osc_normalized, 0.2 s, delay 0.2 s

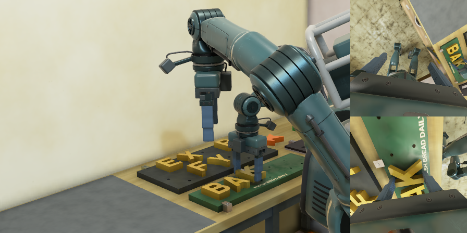R 285 -391 25, 1 1 -100, -75 66 0, 70. L 352 22 294, 0 0 -100, 0 -100 0, 110. Base. Camera 261 1058 604, 15 -95 -26, -99 -14 -5

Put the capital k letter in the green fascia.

[-0.003, -0.001, -0.040, -0.002, -0.003, 0.000, 0.01, 0.000, 0.000, 0.000, 0.000, 0.000, 0.000, -1.00, 0.000, 0.000, 0.000]
